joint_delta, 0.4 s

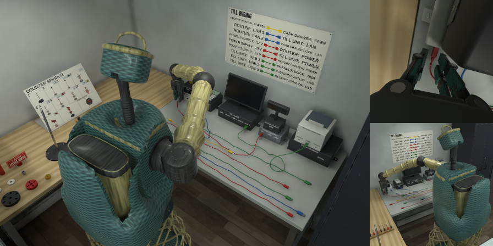R joints 97 -18 54 50 -62 -65 66, 832 333 41, 8 -1 -100, -10 -99 0, 27. Torso joints 679. Base. Camera -584 -715 1314, 62 44 -65, 56 -83 -3

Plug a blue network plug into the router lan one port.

R551531511587505512475500 B500500500
